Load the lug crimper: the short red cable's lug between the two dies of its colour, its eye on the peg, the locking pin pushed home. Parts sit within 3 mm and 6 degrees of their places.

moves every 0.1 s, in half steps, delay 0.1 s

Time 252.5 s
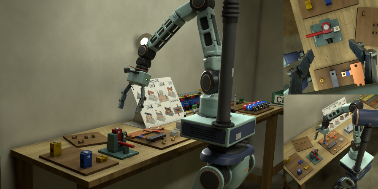C510 R487592693473594478424493565100e565468681

hold
hold
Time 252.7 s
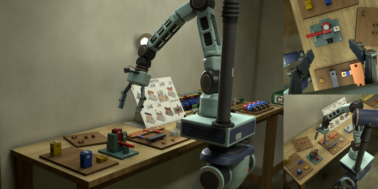C510 R487592693473594478424493565100e565468681

done
